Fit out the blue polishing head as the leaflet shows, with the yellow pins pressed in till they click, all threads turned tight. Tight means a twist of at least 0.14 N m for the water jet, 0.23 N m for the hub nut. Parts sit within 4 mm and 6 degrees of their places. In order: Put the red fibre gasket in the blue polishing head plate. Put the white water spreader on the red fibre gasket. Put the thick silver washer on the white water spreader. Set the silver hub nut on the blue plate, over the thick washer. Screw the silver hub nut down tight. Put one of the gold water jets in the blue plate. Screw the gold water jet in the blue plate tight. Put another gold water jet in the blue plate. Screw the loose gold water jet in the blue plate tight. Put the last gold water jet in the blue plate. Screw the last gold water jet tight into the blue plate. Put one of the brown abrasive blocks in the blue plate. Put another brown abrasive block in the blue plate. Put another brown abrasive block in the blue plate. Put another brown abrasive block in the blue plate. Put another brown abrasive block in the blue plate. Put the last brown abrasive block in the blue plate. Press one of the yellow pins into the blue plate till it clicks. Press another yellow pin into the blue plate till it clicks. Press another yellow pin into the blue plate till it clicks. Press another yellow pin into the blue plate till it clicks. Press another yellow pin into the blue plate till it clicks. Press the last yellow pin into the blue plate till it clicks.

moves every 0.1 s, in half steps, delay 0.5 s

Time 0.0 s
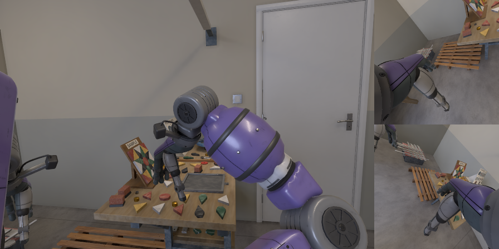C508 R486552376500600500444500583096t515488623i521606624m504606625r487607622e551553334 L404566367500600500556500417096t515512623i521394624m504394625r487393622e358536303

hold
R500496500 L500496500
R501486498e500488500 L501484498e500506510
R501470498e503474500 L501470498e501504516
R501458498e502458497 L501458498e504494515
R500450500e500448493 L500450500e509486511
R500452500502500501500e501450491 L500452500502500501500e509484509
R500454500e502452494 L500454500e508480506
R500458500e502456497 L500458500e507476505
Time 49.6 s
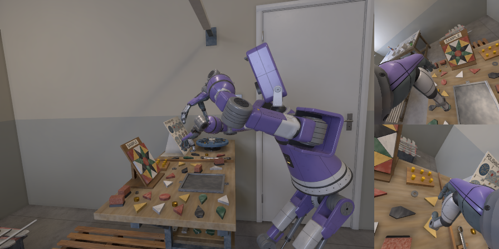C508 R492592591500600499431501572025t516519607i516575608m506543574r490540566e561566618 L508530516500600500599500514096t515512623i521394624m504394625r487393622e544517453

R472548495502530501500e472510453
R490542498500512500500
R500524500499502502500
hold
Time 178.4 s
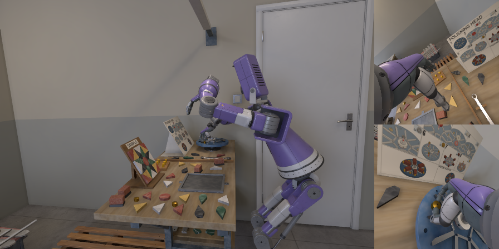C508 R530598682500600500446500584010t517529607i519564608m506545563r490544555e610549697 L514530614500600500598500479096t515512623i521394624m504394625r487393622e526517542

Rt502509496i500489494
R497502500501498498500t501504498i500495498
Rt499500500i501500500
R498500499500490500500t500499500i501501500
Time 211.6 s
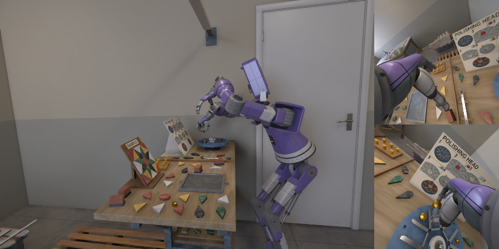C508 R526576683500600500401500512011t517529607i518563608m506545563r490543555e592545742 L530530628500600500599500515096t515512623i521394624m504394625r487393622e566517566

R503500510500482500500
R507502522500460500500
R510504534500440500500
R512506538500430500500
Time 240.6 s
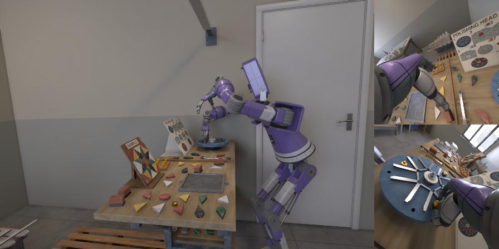C508 R537598723500600499492499400017t517524606i517570608m507543574r490541566e608540749 L530530630500600500599500515096t515512623i521394624m504394625r487393622e567517567

R500498503503462500500
hold
hold
Ri500499500
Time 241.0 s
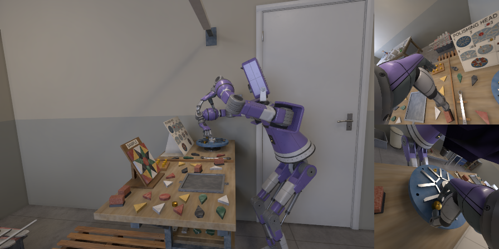C508 R538598722500600499564499423017t517524606i517570608m507543574r490541566e591546742 L530530630500600500599500515096t515512623i521394624m504394625r487393622e567517567

Rt501505500i501495500
R500502500500502500500
Ri501495500
R500500500500502500500t499497500i500495500
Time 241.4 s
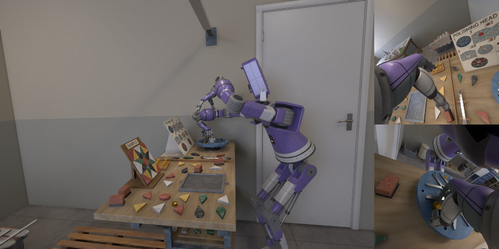C508 R538598722500600499576500435017t517524606i517570608m507543574r490541566e588546740 L531530630500600500599500515096t515512623i521394624m504394625r487393622e567517567

Rt500499499i500498499
R500500500500510500500t500505498i501495497m500500498r500500498
R499500502500544500500t501510497i502491495m500500497r500500497
R497500500500582500500t501510497i502490495m500500497r500500497
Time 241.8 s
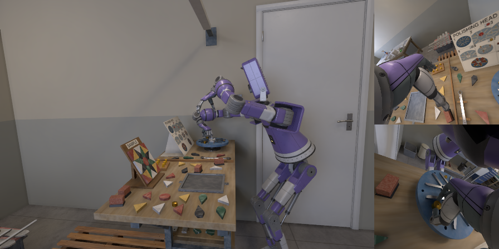C508 R538598722500600499576500435011t517528606i518565608m507543574r490541566e588546740 L530530630500600500599500515096t515512623i521394624m504394625r487393622e567517567

R499500502500602500500t501511496i502488495m500500497r500500497
R499500502500606500500m500500497r500500497
R499500502500608500500m500500497r500500497
R500502503500606500500m500500497r500501497
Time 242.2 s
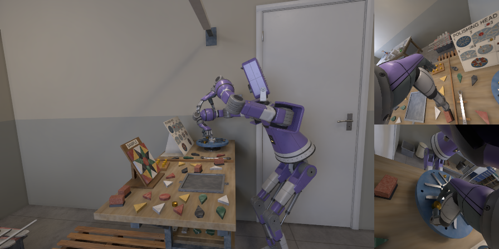C508 R538598722500600500566500425010t517528606i518563607m507543572r490541564e590546742 L530530630500600500599500515096t515512623i521394624m504394625r487393622e567517567

R500502503500606500500
R500502503499606502500m500500497r500501498e585470511
R500502503499596502500
R500502503499592502500m500501497r500501498
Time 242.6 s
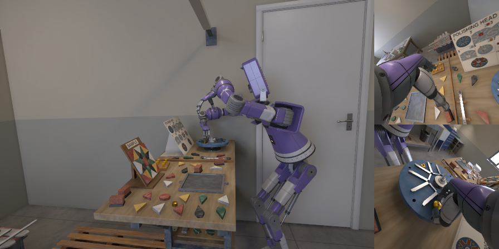C508 R537598723500600501498501400010t517529606i518564608m507543568r490541560e606541748 L530530630500600500599500515096t515512623i521394624m504394625r487393622e567517567

R500502503500584500500
R502502501500578500500
R502502501500570500500
R503502500498574499500
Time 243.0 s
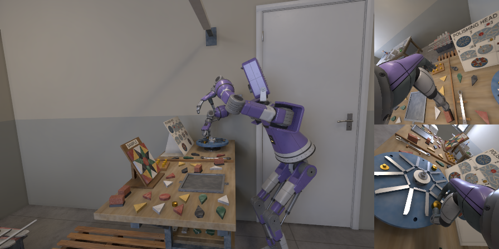C508 R537598723500600500431500428010t517529607i518564608m507543565r490542557e623534751 L531530630500600500599500515096t515512623i521394624m504394625r487393622e567517567

R503502500498578499500e502522504
R502502501500582500500
R502502501500592500500
R502502501500602500500e437538502
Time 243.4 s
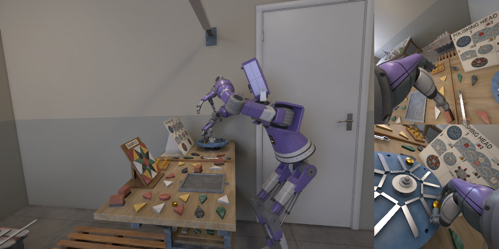C508 R538598723500600501403500476010t517529607i518564608m507544563r490543556e629528750 L530530630500600500599500515096t515512623i521394624m504394625r487393622e567517567

R502502501500608500500
R502502501501606498500
R503502500501606498500
R501502498501600498500
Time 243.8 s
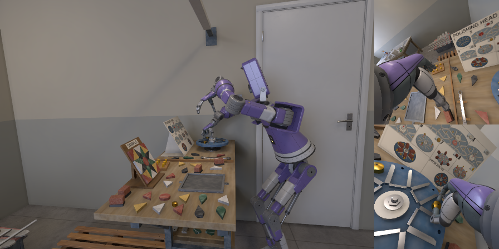C508 R538598723500600500406500534010t517529607i518564608m507544563r490543556e626532751 L531530630500600500599500515096t515512623i521394624m504394625r487393622e567517567

R500502500501564498500
R502502501501528498500
hold
hold
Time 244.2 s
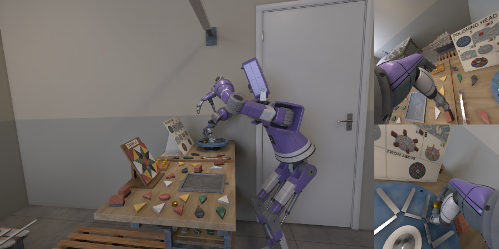C508 R538598723499600499456500590010t518529607i518564608m507544563r490543556e608540749 L530530630500600500599500515096t515512623i521394624m504394625r487393622e567517567

R500502500500498497500t501508496i501491496
Rt500503499i500497499
Rt500499500i500501500
R502502501500492500500t500498500
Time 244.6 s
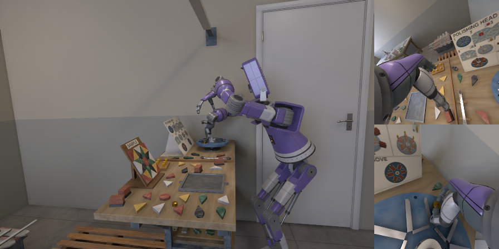C508 R538598723499600500484499599010t517529607i518564608m507544563r490543556e600543746 L530530630500600500599500515096t515512623i521394624m504394625r487393622e567517567

R500502503500456500500t500498500i500502500
R500500503498418499500t500497500i500502500
R499500502498396499500t499495500i500505500m500500502r500499502
R499498502500394500500i499504500m500499506r500499505e599464516
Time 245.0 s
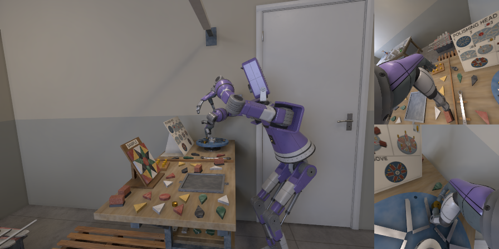C508 R538598723500600500483500599011t517529607i518564608m507544563r490543556e600543746 L530530630500600500599500515096t515512623i521394624m504394625r487393622e567517567

R497498500499394502500t499499500m500500506r500498506
R498498499499392502500t500501500m500500506r500499506
R500498500499404502500m500500505r500499505
R499498502499416502500
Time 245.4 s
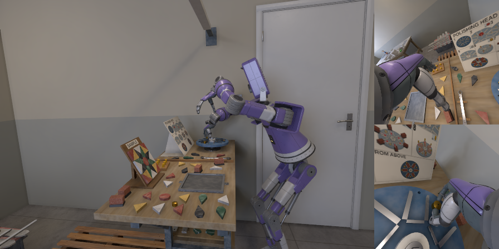C508 R538598723501600500439501579017t517524607i518568608m507544564r490542556e613538750 L531530630500600500599500515096t515512623i521394624m504394625r487393622e567517567

R497498500499420502500m500500502r500500502
R497500500499424502500
R497500500499428502500
R496500499499424502500i500501500
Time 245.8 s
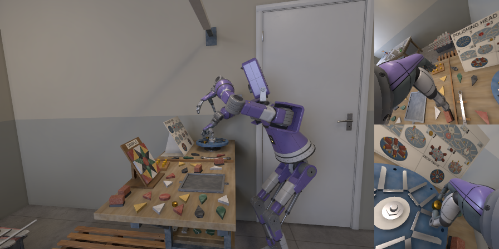C508 R538598723501600500402501518019t517523607i517570608m507544572r490540564e628532751 L531530630500600500599500515096t515512623i521394624m504394625r487393622e567517567

R497500498500418500500
R498500496500412500500
R500500497500402500500
R500500497500398500500m500500501
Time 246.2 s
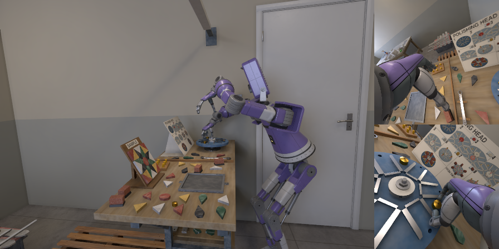C508 R538598723500600500407500464018t517524607i517570608m507544574r490540566e629530751 L531530630500600500599500515096t515512623i521394624m504394625r487393622e567517567

R500500497500394500500
R500500497500394500500
R502500497501394498500
R502500497501392498500e413522468
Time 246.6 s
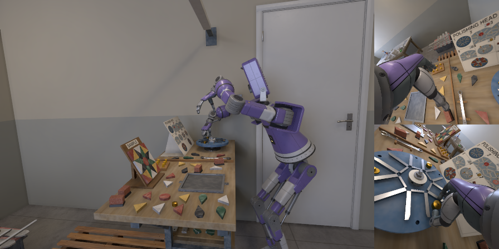C508 R537598723500600500446500416018t517524607i517570608m507544574r490540566e619536751 L530530630500600500599500515096t515512623i521394624m504394625r487393622e567517567

R501500498503394500500
R500500500503402500500
R500502500503434500500
hold
